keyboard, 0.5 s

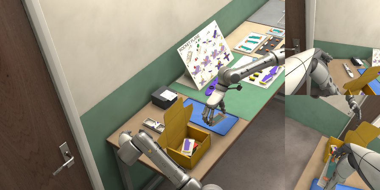R 202 1284 1363, 5 99 -10, -81 -2 -58, 101, tips 9 -10 133, 25 108 136, 7 107 135, -12 108 132. L -180 1114 1104, 46 67 58, 78 0 -62, 104, tips 9 10 133, 25 -112 135, 7 -113 135, -11 -113 131. Base. Camera 2218, -9 62 78, 99 15 0

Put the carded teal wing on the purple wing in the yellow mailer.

R> a91 f2 s65 q2 x15 ring 1 0 0
